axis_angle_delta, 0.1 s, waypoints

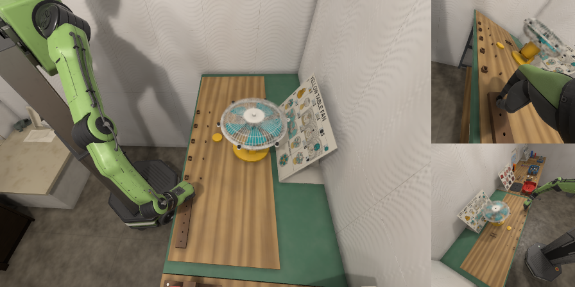R 41 -602 43, 12 -1 -99, 99 11 12, 1, tips 16 35 124, 16 57 126, 7 45 64, -10 42 57. Base. Camera -119 -984 887, 41 45 -79, 67 -74 -7

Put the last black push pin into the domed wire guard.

position: 0.0 0.0 -0.2; rotation: 0.65 0.17 0.74 0.1; gripper: 0.0; thumb: 0.2 0.7 -0.2; index: 0.1 -0.7 -0.2; middle: 0.0 0.0 0.0; ring: 0.0 0.1 -0.1
base: 0.0 0.0 0.0
